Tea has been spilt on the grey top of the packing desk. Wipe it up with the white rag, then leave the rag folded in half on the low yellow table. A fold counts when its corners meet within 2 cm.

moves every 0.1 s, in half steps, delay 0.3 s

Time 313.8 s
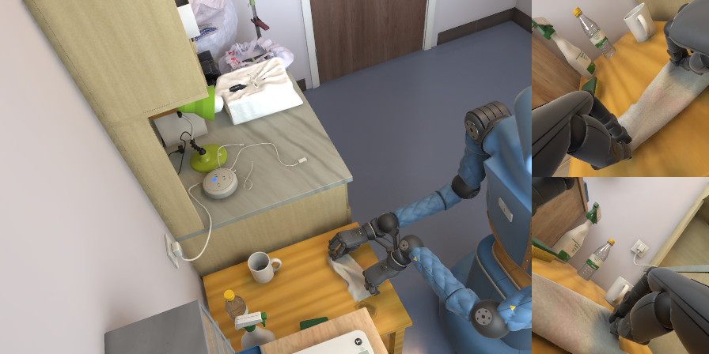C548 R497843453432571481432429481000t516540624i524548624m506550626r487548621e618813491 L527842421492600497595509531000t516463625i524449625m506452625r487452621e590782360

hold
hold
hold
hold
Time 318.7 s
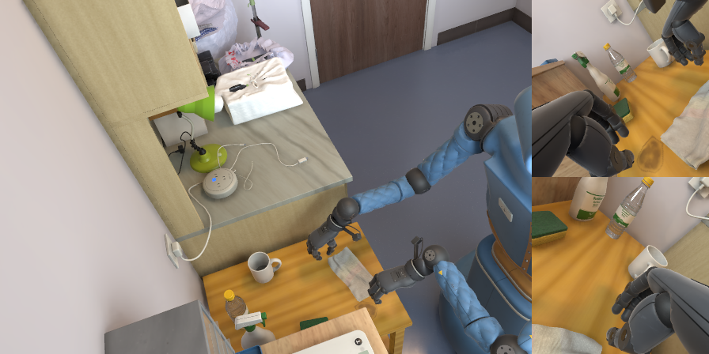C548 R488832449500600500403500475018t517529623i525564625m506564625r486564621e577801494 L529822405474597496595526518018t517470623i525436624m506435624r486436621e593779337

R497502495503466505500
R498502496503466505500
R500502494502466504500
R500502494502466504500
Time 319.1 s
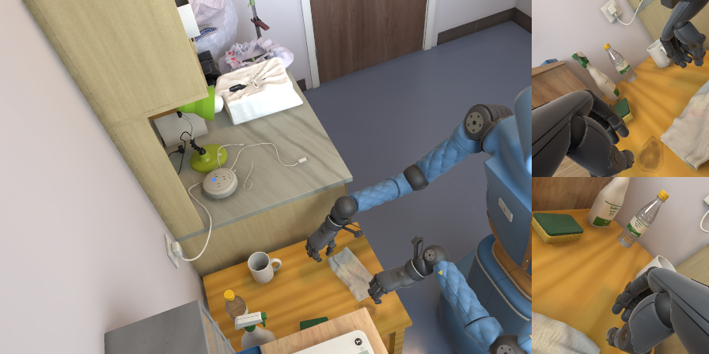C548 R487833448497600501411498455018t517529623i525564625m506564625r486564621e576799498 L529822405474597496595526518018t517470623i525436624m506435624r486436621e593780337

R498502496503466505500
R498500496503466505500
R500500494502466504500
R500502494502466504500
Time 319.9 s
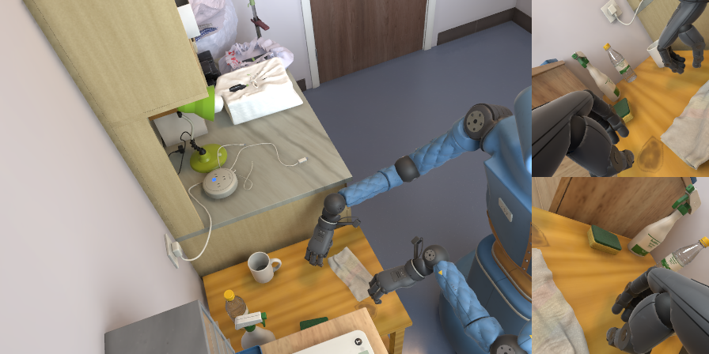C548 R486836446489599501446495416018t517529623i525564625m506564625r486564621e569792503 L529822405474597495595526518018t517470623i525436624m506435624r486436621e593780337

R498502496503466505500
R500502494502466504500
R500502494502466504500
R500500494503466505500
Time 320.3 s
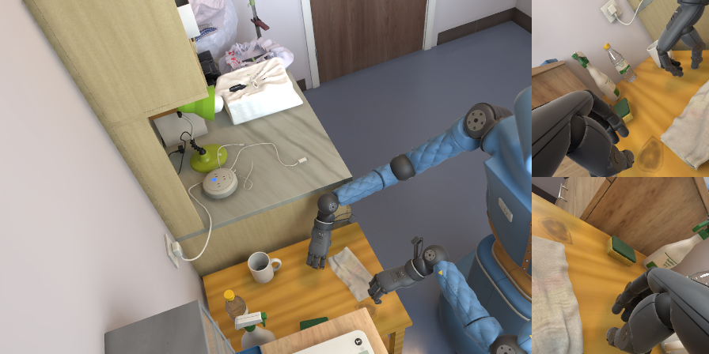C548 R485837445484599499471495404018t517529623i525564625m506564625r486564621e565789501 L529822405474597495595526518018t517470623i525436624m506435624r486436621e593779337

R500500494503466505500
R501502496505468504500
R500502497503472503500
R500500497502478504500
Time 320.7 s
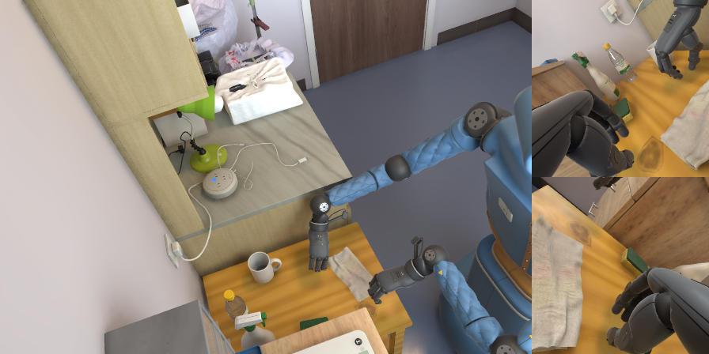C548 R484838444482598496497496400018t517529623i525564625m506564625r486564621e560785497 L529822405474597495595526518018t517470623i525436624m506435624r486436621e593779337

R501498498500486503500
R503496500502494501500
R503496500
hold
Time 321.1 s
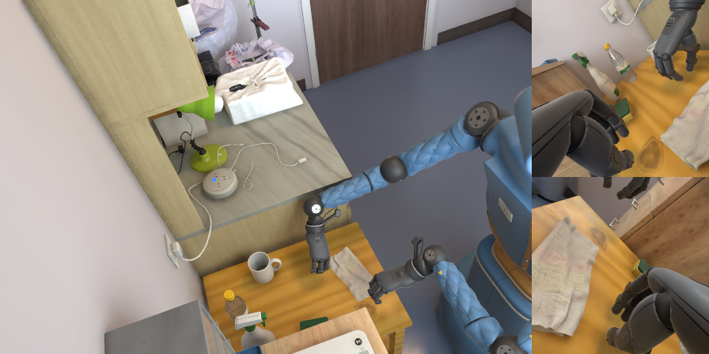C548 R483839443480598494517498401018t517529623i525564625m506564625r486564621e556781493 L529822405474597495595526518018t517470623i525436624m506435624r486436621e593780337

hold
hold
hold
R504496498
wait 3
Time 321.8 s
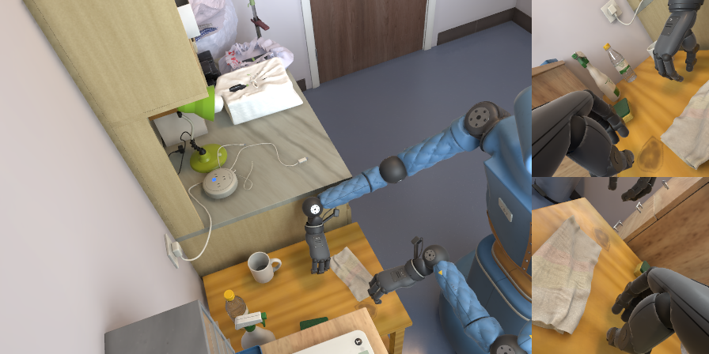C548 R483839443480598495518498402018t517529623i525564625m506564625r486564621e556781493 L529822405474597496595526518018t517470623i525436624m506435624r486436621e593779337

R508492499498508499500t500494501i501506500m500506500r499506500 L514488493499506507500t500507500i501493500m500494500r499493500
R513484498497516497500t500489501i501511500m500512500r499511500 L526480488500510513500t500513500i501488500m500488500r499489500
R517478496496524499500t500484501i502516500m500515500r499515500 L533476483500512516500t500517500i502483500m500484500r499487500
R521474497494530498500t500482500i502517500m500517500r499516500 L533474483500514516500t500519500i502482500m500482500r499484500e515490458
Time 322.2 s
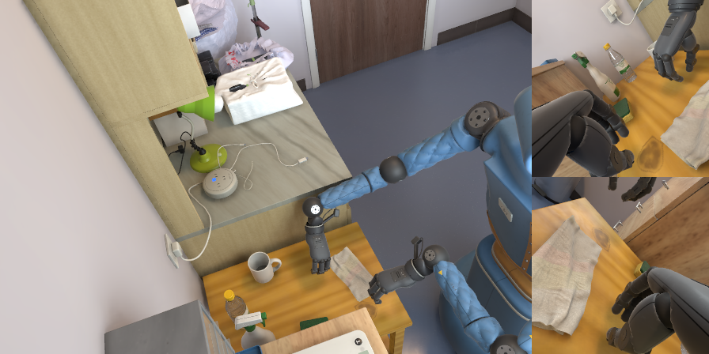C548 R484839443480598495516498401020t517528623i525565625m506565625r486565621e557782494 L530822404472596496595528516020t517471623i525435624m506434624r486435621e594779336

R524472494494532498500t500481500i502518500m500518500r498518500 L533474483500514516500t500519500i502482500m500482500r498481500
R522472493494534498500t500481500i502518500m500519500r498519500 L533474483500514516500t500519500i502482500m500482500r498481500
R524472494494534498500t500482498i501515500m500519499r498519500 L533476483500512516500t500516500i501487501m500482500r498480500
R522472495494534498500t500485497i501511499m500516499r499516500 L533476483500512516500t500514498i501487498m500485500r499488500
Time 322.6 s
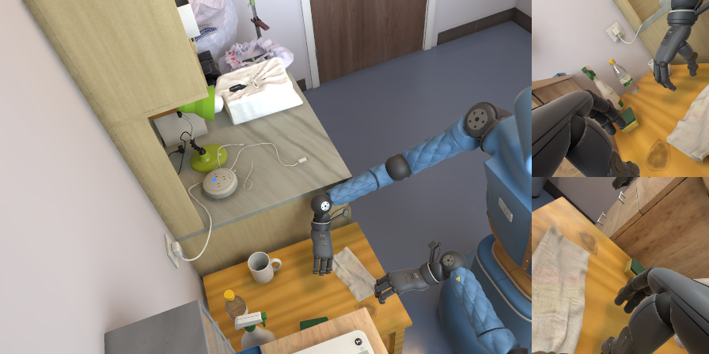C548 R488834442481598495495494400060t517508624i527586625m506585625r484585621e564788501 L537816401460592499592540506063t517493623i527413625m506413624r484415621e598778326

R521474494493534496500i501508499 L534476485500514516500r499492499
R521474494493534496500t500495499i501506499 L533476483500514516500r500496499
R524472494494534498500 L533476483500514516500
R524472494494532498500 L530476484500512516500t500501500r500498500e524482463
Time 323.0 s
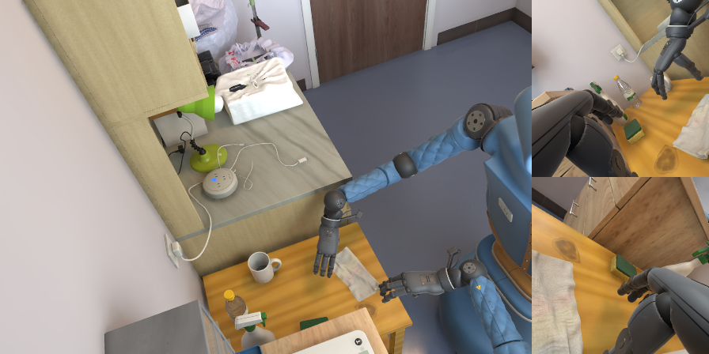C548 R492828441482598495468490406096t517489622i529602624m506606624r482606621e571793506 L543811398450586503586551497096t517511622i529398625m506394625r482396621e604777318

R524472497493532499500 L527480487500510513500
R527472499492534501500 L519484490499508510500
R531472500490534499500 L511490494
R533472505489532504500 L504494498500502500500
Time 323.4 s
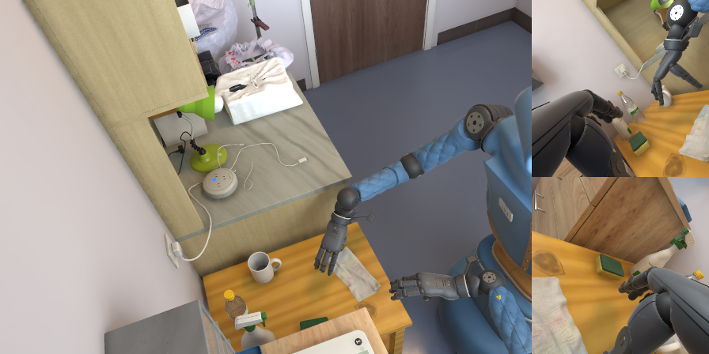C548 R497823440482598495445486417096t517487622i529605624m506607624r482607621e577797508 L550806394441580508579560489096t517513622i529398625m506393624r482393621e609774310

R538472511488530508500 L503498500500502500500
R544470517485528511500
R550470525483524514500
R552472532482520518500
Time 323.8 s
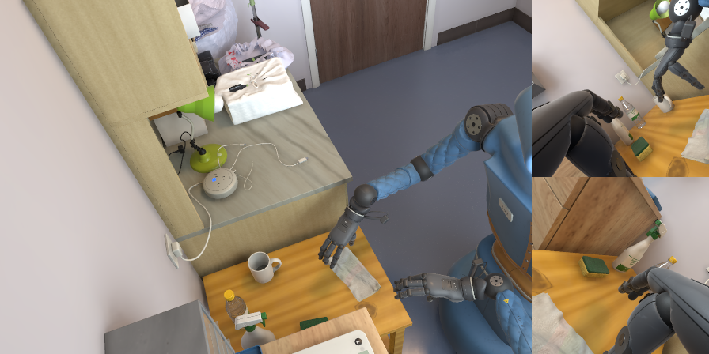C548 R504817441477597492427477435096t517487622i529605624m506607624r482607621e588803508 L551805394439579510578562487096t517513622i529398625m506393624r482393621e611773308

R554474533482518521500
R555474534483518523500
R554474533485518521500
R549478529484516518500
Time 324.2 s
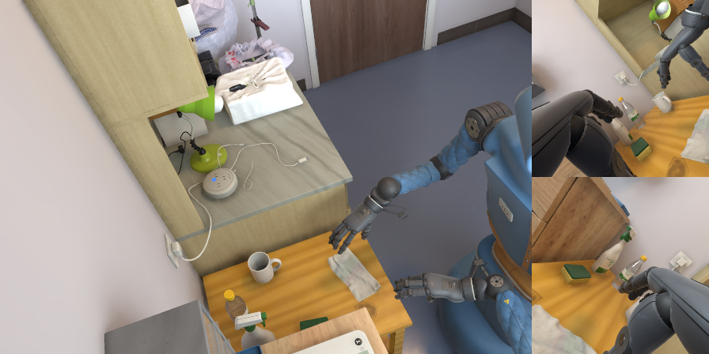C548 R515811447462591483422459453096t517487622i529605624m506607624r482607621e608808511 L551805394439579510578562487096t517513622i529398625m506393624r482393621e611773308

R537484524487512515500
R524488515494508510500
R513492506498504506500 L500498500
hold
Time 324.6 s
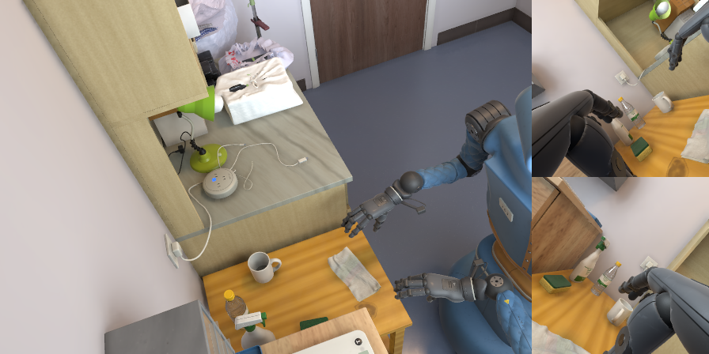C548 R525806454447582478424443468096t517487622i529605624m506607624r482607621e630808511 L551805394439579510578562487096t517513622i529398625m506393624r482393621e611773308

hold
R500498500
hold
hold
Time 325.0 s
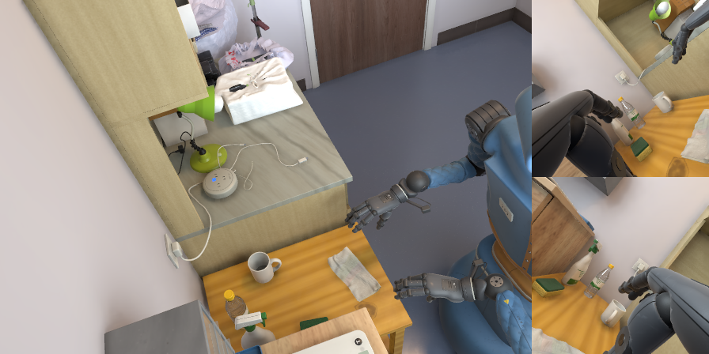C548 R526805455445581478425441470096t517487622i529605624m506607624r482607621e633808510 L551805394439579510578562487096t517513622i529398625m506393624r482393621e611773308

R500498500
hold
R500498500
hold
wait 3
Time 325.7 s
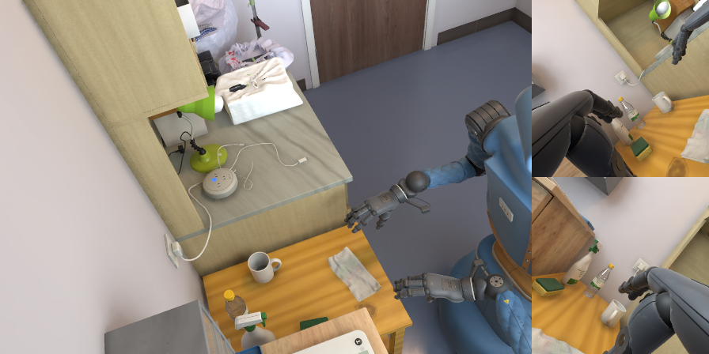C548 R526805455445581478425441470096t517487622i529605624m506607624r482607621e633808510 L551805394439579510578562487096t517513622i529398625m506393624r482393621e611773308

hold
hold
hold
hold
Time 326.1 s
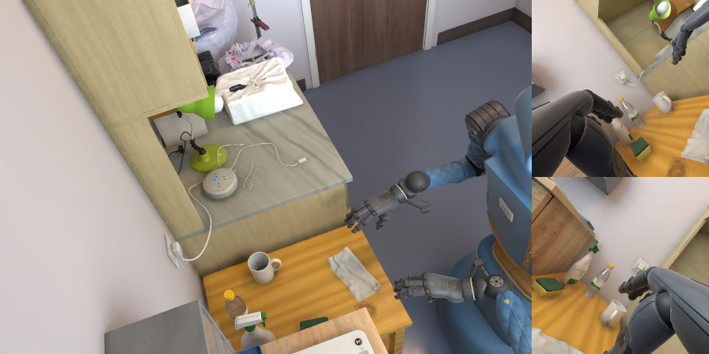C548 R526805455445581478425441470096t517487622i529605624m506607624r482607621e633808510 L551805394439579510578562487096t517513622i529398625m506393624r482393621e611773308

hold
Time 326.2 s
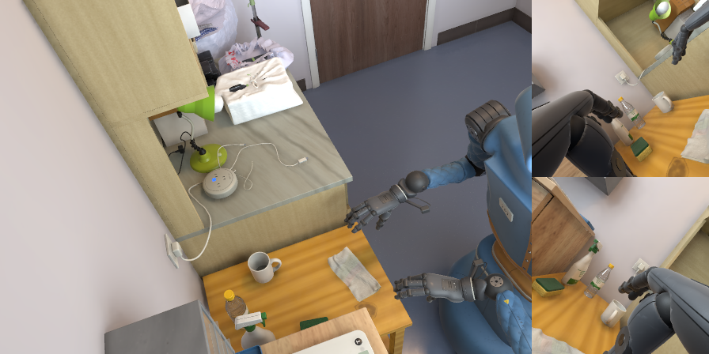C548 R526805455445581478425441470096t517487622i529605624m506607624r482607621e633808510 L551805394439579510578562487096t517513622i529398625m506393624r482393621e611773308

hold
hold
hold
hold
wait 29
done
